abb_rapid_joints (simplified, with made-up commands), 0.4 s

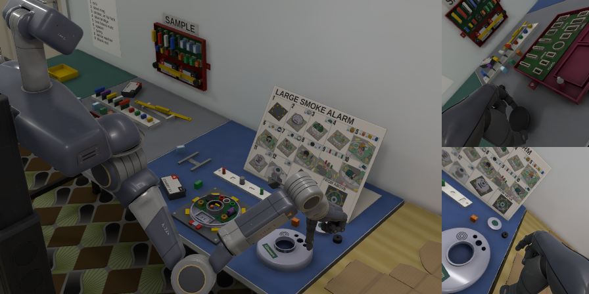R joints 86 53 -48 85 60 -85 -24, 427 -536 112, 0 0 -100, 100 -1 0, 48, tips 15 3 125, 15 90 126, 6 43 74, -10 40 66, -21 39 60. L joints 82 70 -61 30 93 -79 -81, 390 674 26, 1 0 -100, -94 35 -1, 28, tips 15 -17 125, 16 -75 125, 6 -45 63, -10 -42 56, -22 -41 51. Torso joints 551. Base. Camera -545 -1124 1070, 61 59 -53, 69 -73 -1
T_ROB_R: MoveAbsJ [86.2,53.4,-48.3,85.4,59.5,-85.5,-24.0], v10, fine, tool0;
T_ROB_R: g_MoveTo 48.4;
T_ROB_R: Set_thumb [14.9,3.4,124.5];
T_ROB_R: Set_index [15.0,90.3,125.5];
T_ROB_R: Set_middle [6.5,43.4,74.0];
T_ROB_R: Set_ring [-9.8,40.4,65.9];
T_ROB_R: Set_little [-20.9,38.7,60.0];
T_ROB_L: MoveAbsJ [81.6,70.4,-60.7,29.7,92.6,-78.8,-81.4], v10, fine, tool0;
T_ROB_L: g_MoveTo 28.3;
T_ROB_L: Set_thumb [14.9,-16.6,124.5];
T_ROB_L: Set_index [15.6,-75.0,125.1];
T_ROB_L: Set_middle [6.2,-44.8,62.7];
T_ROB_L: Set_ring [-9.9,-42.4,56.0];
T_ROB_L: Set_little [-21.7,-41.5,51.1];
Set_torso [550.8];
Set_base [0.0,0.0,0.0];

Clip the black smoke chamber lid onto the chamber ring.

T_ROB_R: MoveAbsJ [86.2,53.4,-48.3,85.4,59.6,-85.4,-24.1], v10, fine, tool0;
T_ROB_R: Set_thumb [14.6,3.4,124.4];
T_ROB_R: Set_index [15.0,90.5,125.5];
T_ROB_R: Set_middle [6.5,43.3,74.0];
T_ROB_R: Set_ring [-9.9,40.5,65.6];
T_ROB_R: Set_little [-20.6,38.6,60.0];
T_ROB_L: MoveAbsJ [86.3,71.3,-62.7,42.3,93.1,-81.0,-72.5], v150, fine, tool0;
T_ROB_L: g_MoveTo 12.9;
T_ROB_L: Set_thumb [15.8,-34.7,121.4];
T_ROB_L: Set_index [16.8,-59.3,121.8];
T_ROB_L: Set_middle [6.2,-44.8,62.6];
T_ROB_L: Set_ring [-10.4,-41.9,56.6];
T_ROB_L: Set_little [-21.4,-41.5,51.0];
